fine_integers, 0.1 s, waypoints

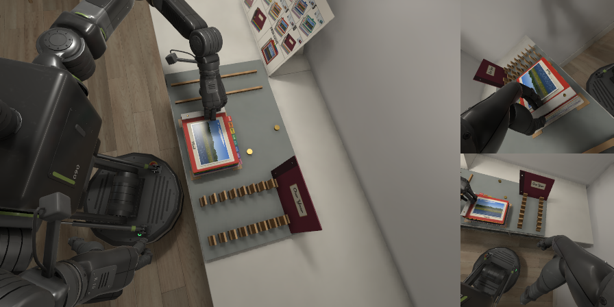R 251 -189 1104, -42 22 -88, 90 -1 -44, 96, tips 15 -12 123, 23 106 124, 6 106 125, -10 40 66, -22 39 60. L 385 235 876, 0 -2 -100, -31 95 -2, 19, tips 15 -30 124, 24 -65 125, 7 -64 126, -10 -42 57, -22 -41 52. Base. Camera 426 -155 1592, 6 33 -94, 99 8 9
25075,-18884,110418,-19431,-18201,2265,9600,1507,-1225,12300,2329,10557,12428,590,10632,12533,-984,4037,6603,-2153,3864,6013,38506,23462,87628,4980,-31003,266,1949,1505,-3012,12441,2405,-6477,12501,685,-6446,12558,-991,-4205,5657,-2184,-4131,5170,0,0,0

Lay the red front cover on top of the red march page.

25132,-18897,110402,-19428,-18197,2267,9600,1492,-1200,12307,2333,10557,12427,544,10633,12532,-986,4041,6654,-2142,3910,6132,39388,22885,89224,4979,-31006,264,2461,1497,-2656,12439,2407,-6699,12505,685,-6646,12558,-991,-4004,5857,-2184,-4031,5370,47,-36,6
